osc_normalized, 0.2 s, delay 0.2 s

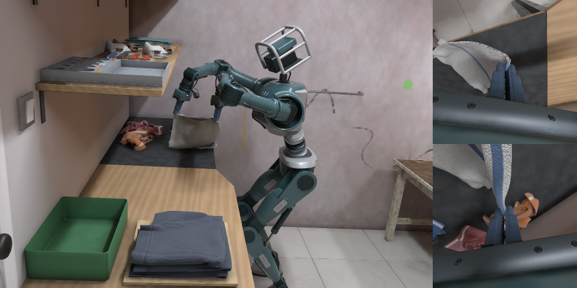R 554 -45 1005, 33 1 -95, 45 88 16, 5. L 351 70 1008, 16 0 -99, 47 88 8, 4. Base. Camera 444 2022 1516, -5 -95 -31, -100 3 6

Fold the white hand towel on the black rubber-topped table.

[-0.114, -0.058, 0.146, 0.047, -0.013, -0.146, 1.00, -0.033, 0.053, 0.146, 0.015, -0.030, -0.148, 1.00, 0.000, 0.000, 0.000]
